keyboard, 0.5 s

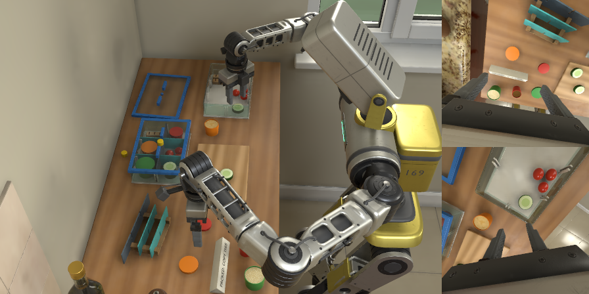R 29 1193 1382, 0 100 0, 78 0 63, 45. L -73 1132 829, 0 100 0, 7 0 100, 110. Base. Camera 1305, -1 72 69, 100 2 0

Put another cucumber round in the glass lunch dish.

R> a15 f14 s109 z9
